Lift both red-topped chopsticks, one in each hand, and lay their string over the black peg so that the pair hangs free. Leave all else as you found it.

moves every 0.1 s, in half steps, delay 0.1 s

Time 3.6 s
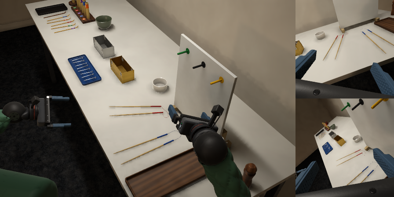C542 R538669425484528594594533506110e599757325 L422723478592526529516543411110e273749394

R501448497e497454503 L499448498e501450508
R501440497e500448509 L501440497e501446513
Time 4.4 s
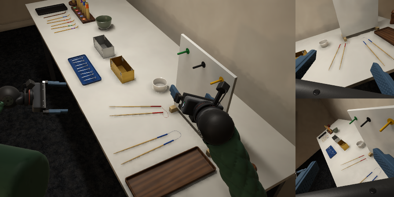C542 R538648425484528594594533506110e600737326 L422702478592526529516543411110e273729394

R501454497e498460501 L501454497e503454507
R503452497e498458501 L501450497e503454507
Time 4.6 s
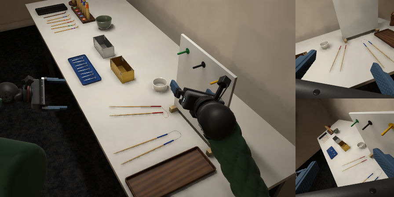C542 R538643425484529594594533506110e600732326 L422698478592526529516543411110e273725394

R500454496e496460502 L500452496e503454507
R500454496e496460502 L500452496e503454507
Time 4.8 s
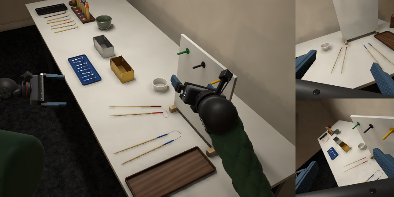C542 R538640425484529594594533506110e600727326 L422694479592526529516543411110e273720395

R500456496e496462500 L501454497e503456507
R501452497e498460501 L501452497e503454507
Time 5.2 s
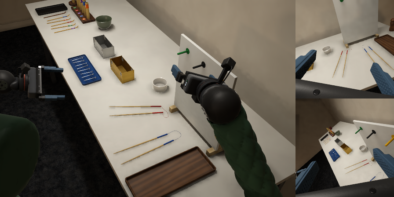C542 R538629425484528594594533506110e600718326 L422684479592526529516543411110e273711395

R502452495e497460503 L498452496e501454508
R500456496e496462502 L500456496e503456507
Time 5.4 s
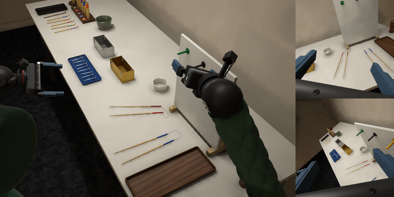C542 R538625425484529594594533506110e600713326 L422679479592526529516543411110e273706394

R500456496e496462502 L501456497e503456507
R501454497e498460501 L501452497e504454509
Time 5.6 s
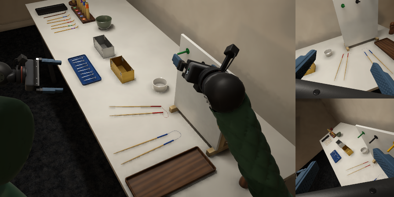C542 R538620425484529594594533506110e600709326 L422675478592526529516543411110e273702394

R501454497e498460501 L500452496e503454507
R501454497e496460502 L500452496e503454507
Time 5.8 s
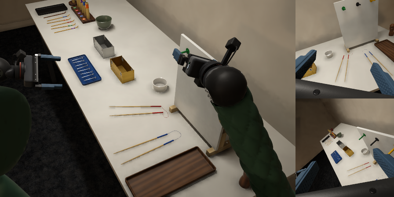C542 R538616425484529594594533506110e600704326 L422670479592526529516543411110e273697394

R502454495e496460502 L500454496e503456507
R502454495e496460502 L501454497e504456509
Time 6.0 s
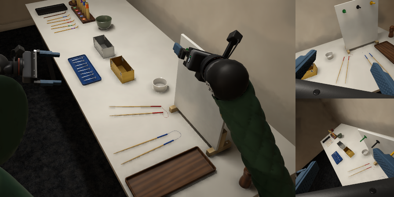C542 R538611425484529594594533506110e600700326 L422666479592526529516543411110e273692394

R500458496e497464497 L501458497e503456507
R500468496e495472493 L500468496e503462503
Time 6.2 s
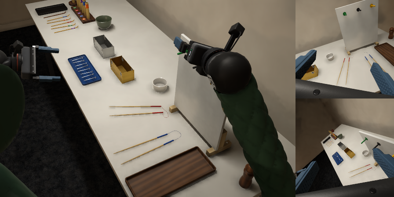C542 R538607425484529594594533506110e600695326 L422661479592526529516543411110e273688394

R501476497e496480495 L500476496e504472505
R503486497e496492500 L500486496
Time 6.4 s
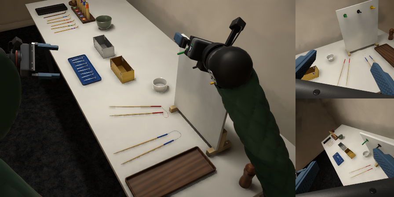C542 R538604425484529594594533506110e600692325 L422659479592526529516543411110e273684394

hold
L501494497
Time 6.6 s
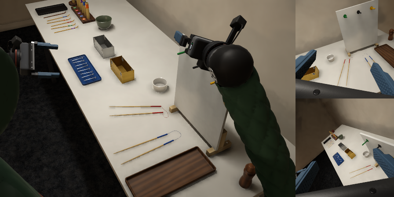C542 R538603425484529594594533506110e599690324 L422658478592526529516543411110e273683393

hold
R500496496
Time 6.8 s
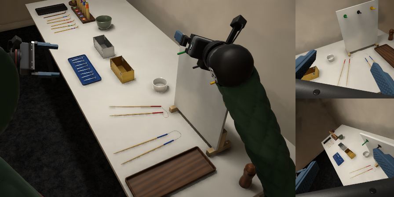C542 R538603425484529594594533506110e599690325 L422658479592526529516543411110e273683394

hold
R500498496498504501500 L506500499499500503500
R502504499496512502500 L518510507498500505500
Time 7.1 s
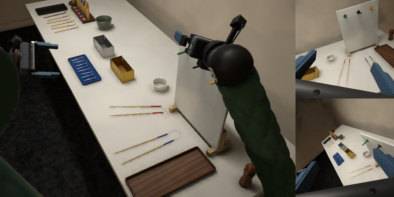C542 R538603425484529594594533506110e599690325 L422658479592526529516543411110e273682394

R502510505495520502500 L531520517495500509500
R500520511491524504500 L541530524494498511500e510446568
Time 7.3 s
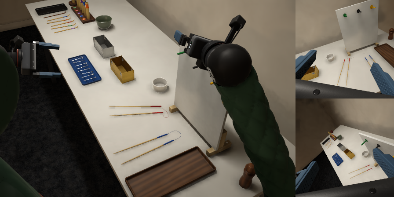C542 R538604425487530595594533502110e599690326 L424659479592527529516543411110e274680396

R500524511491526504500 L544534526494498511500e527474567
R499528512491526504500 L550538529492498512500e564554557
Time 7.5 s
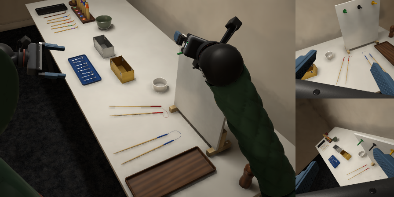C542 R538606427495532594593535493110e599689328 L428662482590532529514541410110e274675402

R494536516489528505500 L560544533490500513500e593598558
R492544521488530507497 L571550537491500515489e601588565
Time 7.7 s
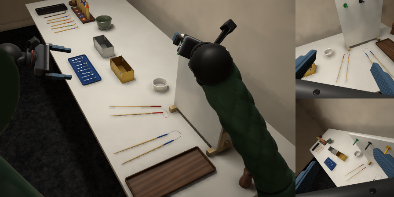C542 R538609429503535593592536484110e598689331 L433667486589536529513539409110e279678407

R490552526488532507500e491488530 L571556543492498517500
R488556527488530507491e514464516 L573560542492498517481
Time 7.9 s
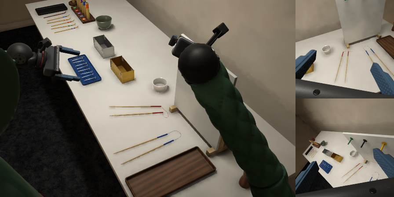C542 R537614431512540591589537472110e595689336 L440672490587541527511537408110e289687413

R487562530487530506500e523450512 L575560541490498517500
R487564530488528507493e518452516 L572560540490498517491
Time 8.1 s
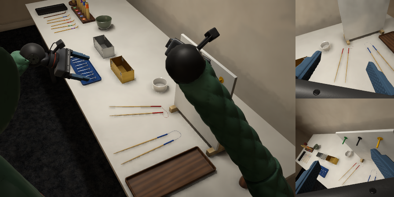C542 R536620435521544587584538461101e597685337 L448679495584547526509534407091e298692420

R484568533488528507500e512452523 L573562542490498517500
R481572537488528507494e508452529 L570564539492498517491
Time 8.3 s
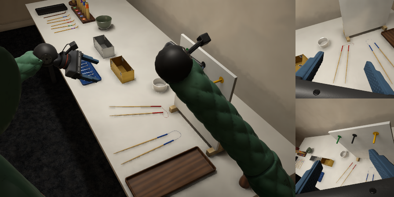C542 R534627439529548583578538450094e599680339 L456686499581553524508531405082e308696426

R478576540489526509500e507444532 L570564539492498517500
R477580543487526510493e507438536 L570568539490498517491
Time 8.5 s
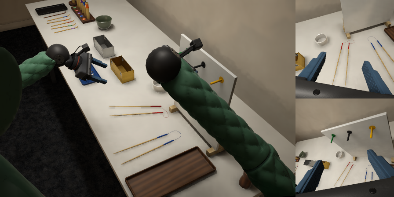C542 R533635443536552577571538441088e600675342 L464693504577559523506529404073e317699430

R477586543487526510500e502436540 L570570539488498518500
R478586545487524510493e496438545 L565568539490498517491
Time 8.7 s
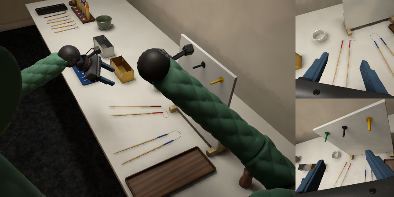C542 R531641446540555573566538435081e601668345 L469698507575563522505527404064e327702434

R476588545488522512500e489440549 L564568535490498517500
R476588545488522512494e485444550 L560568533490496517491
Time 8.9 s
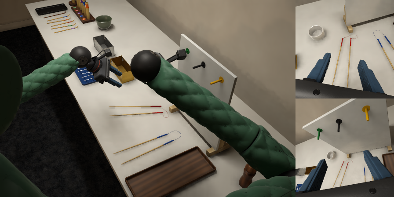C542 R528653453546561565556536426074e600661350 L478708512569569518504522403055e336703438

R474588546487520510500e478442555 L555566531490496517500
R474590546487518510493e473442558 L551566528491498519491
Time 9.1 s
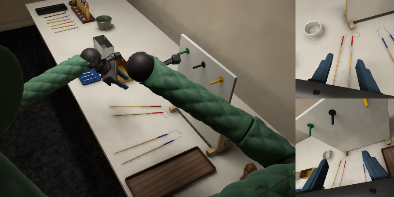C542 R526663458548565558549535420068e599655355 L485715516565574516503519402046e345704441

R475586548488518512500e470446557 L545564524491498519500
R475588548488518512494e465444559 L545564522490498517496
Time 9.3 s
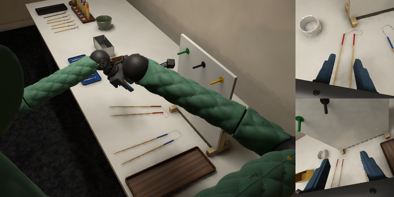C542 R524670462550569553544533416061e597649361 L489721519561578515503516401037e353704443

R477586547489516509500e458466558 L539564520490498517500
R475588548489514509493e450504555 L536562517490498517500
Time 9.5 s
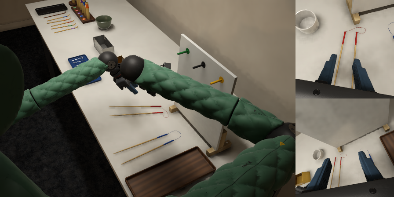C542 R521682469550574545535531411055e593643367 L494730522554583511503512401033e361704445

R476590550488512512500e445544548 L532562512490498517500
R476590550488512512493e441558545 L527562512490498517500
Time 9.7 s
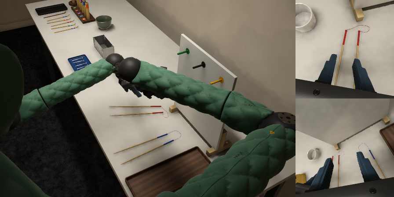C542 R518691475551577540529528408048e589641373 L498737524549587508502508400033e368704447

R478588549489512509500e440558542 L521562508491498519500
R478580545489510509495e441552539 L516556506492498517500
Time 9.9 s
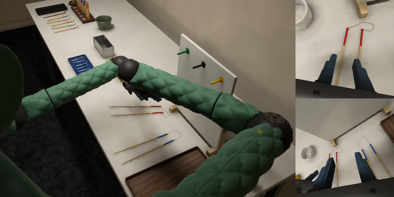C542 R516701480549581533523525406041e583647378 L502744525544590505502504400033e375703448

R481570537491506508500 L512546501
R485554531492504508500 L508536499498500505500
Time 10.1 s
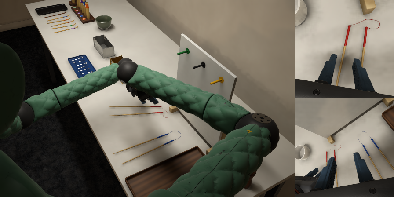C542 R514710486548583528519521404036e577651381 L503751527538593502503501400033e381703448

R489538520495504504500 L505524498
R494520511497502503500 L504514498
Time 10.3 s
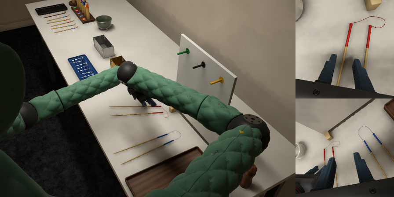C542 R512717489546585524516519403036e574655384 L504755527536593501503500400033e383703448

R499510503
hold
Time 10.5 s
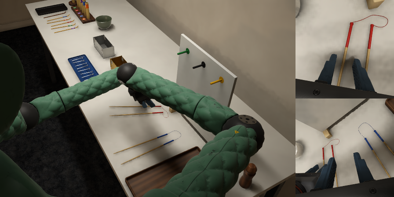C542 R512720491545586523515517403036e571657385 L504757527536593501503500400033e384704448

hold
hold
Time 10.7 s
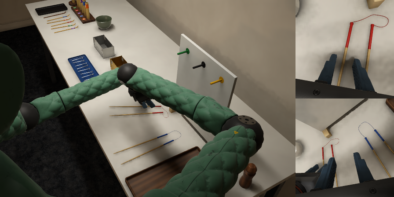C542 R512720491545586522515517403036e571657385 L505757527536593501503500400033e384704448

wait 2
R500494496 L500494496
R500492496
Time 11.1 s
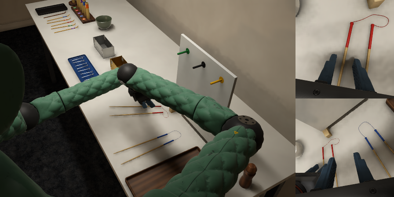C542 R512720491545586523515518403036e571657385 L505757527536593501503500400033e384704448

L500494496
hold
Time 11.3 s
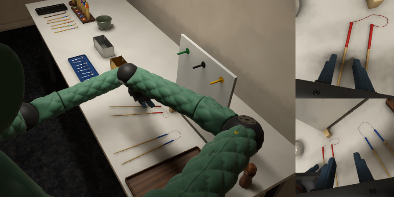C542 R511720491545586523515518403036e571657385 L504757527536593501503500400033e384704448

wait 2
L502498499
L504504498
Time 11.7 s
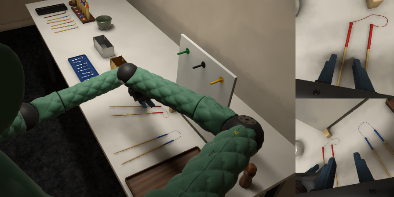C542 R512720491545586523515518403036e571657385 L504757527536593501503500400033e384704448

L504506500501500497500
L504508498
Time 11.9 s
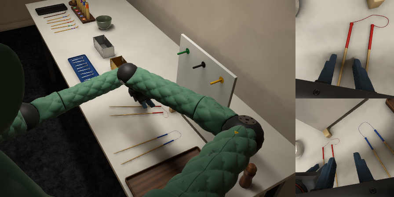C542 R512720491545586523515518403036e571657385 L505758527536593501503500400033e385704448

L502506499
L501506497
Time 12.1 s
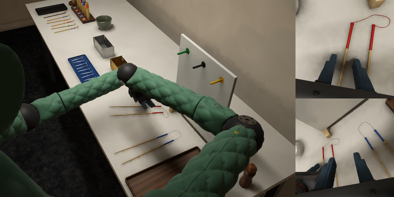C542 R512720491545586523515518403036e571657385 L505759527537593501503500400033e385704447

L499504498
L501506497
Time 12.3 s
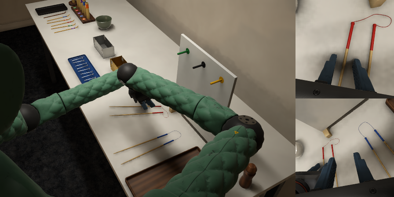C542 R512720491545586523515518403036e571657385 L505760527537593501503500400033e385705447

L501506497
L500496496
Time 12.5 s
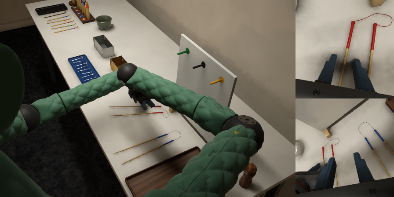C542 R511720491545586523515518403036e571657385 L505761527537593501503500400033e385705447

L501496497
hold
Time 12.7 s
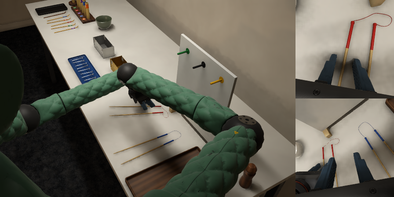C542 R512720491545586523515518403036e571657385 L505761527537593501503500400033e385705447

hold
hold
hold
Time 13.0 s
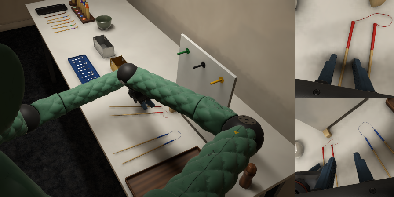C542 R512720491545586523515518403036e571657385 L505761527537593501503500400033e385705447

L501496497500500500467
hold
hold
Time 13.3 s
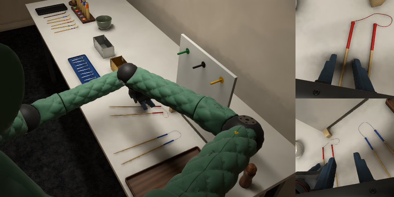C542 R512720491545586523515518403036e571657385 L505761527537593501503500400031e385705447

hold
hold
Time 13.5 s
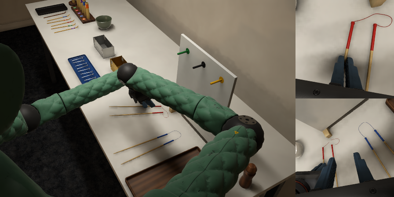C542 R512720491545586523515518403036e571657385 L505761527537593501503500400005e385705447

hold
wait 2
R499508512496500502500 L500486504500506500500
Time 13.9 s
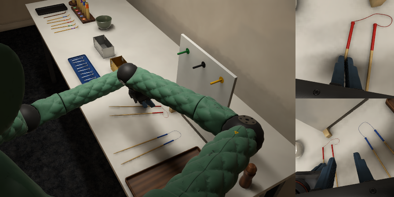C542 R512720491545586523515518403036e571657385 L505761527537593501503500400005e385705447

R495520528493502503497 L499476512501512497500
R490536548489502505500 L497472528500522496500
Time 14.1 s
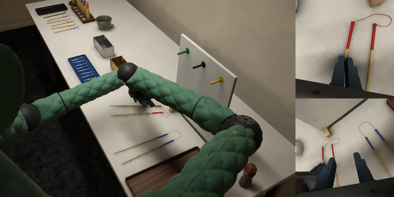C542 R511721493544587521515516402036e571657386 L505759528537593500500500400005e386705447

R489550559490502507500 L492474543498530495500
R487562565490502507500 L494472555498536495500
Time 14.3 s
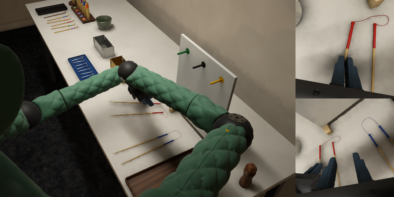C542 R510726499543589517514512402033e565659389 L505757532539592497491500400005e387703448

R489572559490502507500 L490474561499536494500
R489580551492502506500 L488474568499534494500
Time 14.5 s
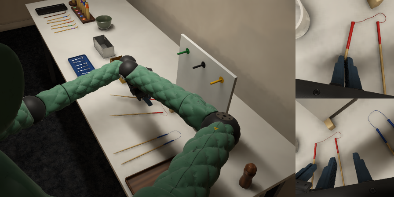C542 R509733506541591512512508401033e558661393 L504755538540591490478499403005e391698451

R493584540491502504500 L487476571499532494500
R495578524493502503500 L492480547501522497500
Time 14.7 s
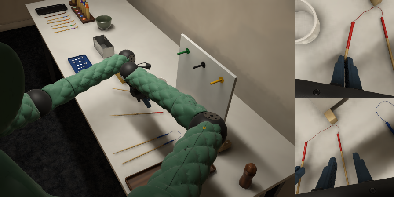C542 R508740510539592509512505401033e550665396 L503753544541590486469499405005e398692454

R497568512495502504500 L494488522502510499500
R499550503497500503500 L496494502
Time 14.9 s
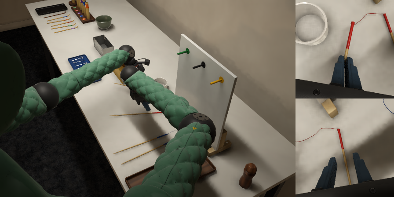C542 R508749514538592506511502401033e542669399 L502752550541589482460500408004e405686457

R499534498
R499514498500500500500
